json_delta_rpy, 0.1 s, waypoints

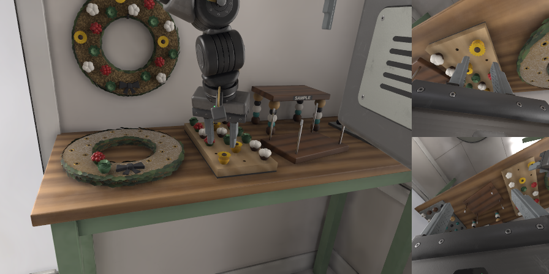R 457 -15 334, 0 0 -100, 0 100 0, 110. L 493 223 78, 32 -13 -94, 38 93 0, 41. Camera -120 323 328, 92 -10 -37, -8 -100 5

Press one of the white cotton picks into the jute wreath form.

{"right": {"position": {"x": -0.1, "y": 0.2, "z": -0.1}}, "left": {"position": {"x": 6.6, "y": -82.2, "z": -2.7}, "rotation": {"roll": -0.3, "pitch": 0.0, "yaw": 1.6}}}
